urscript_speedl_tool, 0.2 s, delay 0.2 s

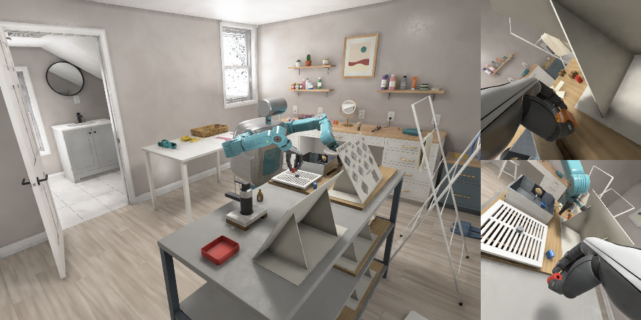R 262 493 1316, 0 100 0, 92 0 39, 10, tips 16 31 124, 21 57 126, 4 55 126. L 631 576 1593, 14 99 6, -88 15 -44, 24, tips 16 -26 124, 20 -66 125, 3 -66 125. Base. Camera 665, -1 32 95, 100 4 0

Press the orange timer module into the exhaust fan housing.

speedl(in_tool([0.000, 0.000, 0.000, 0.00, 0.00, 0.00]), a=5) # right
rq_move(255) # right
set_thumb([0.000, 0.000, 0.000]) # right
set_index([0.000, 0.000, 0.000]) # right
set_middle([0.000, 0.000, 0.000]) # right
speedl(in_tool([-0.014, 0.006, -0.102, 0.00, 0.09, 0.57]), a=5) # left
rq_move(229) # left
set_thumb([0.000, 0.000, 0.000]) # left
set_index([0.000, 0.000, 0.000]) # left
set_middle([0.000, 0.000, 0.000]) # left
set_base([0.000, 0.000, 0.00])
